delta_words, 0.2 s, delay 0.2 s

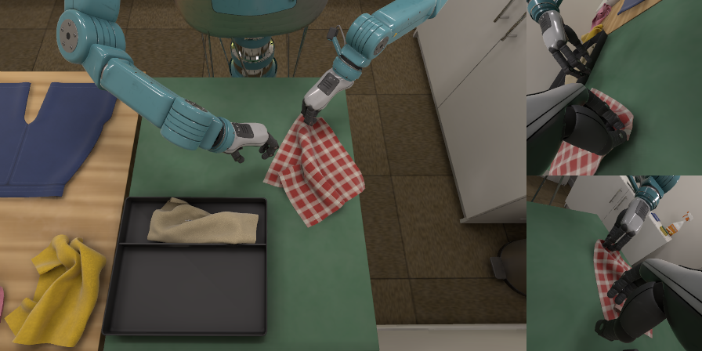R -20 630 310, 4 100 -5, 94 -2 34, 38, tips 15 21 124, 21 73 126, 4 74 125. L 132 666 439, 0 100 0, 73 0 69, 0, tips 16 -42 123, 20 -56 126, 4 -53 124. Base. Camera 699, 1 93 38, 100 -1 0

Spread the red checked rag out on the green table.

R right 50 down 28 near 18 tipnear 2 ccw 24 tipright 1 open 1t500500500i500500500m500500500 L right 0 tipaway 0t501484493i500514494m500503499
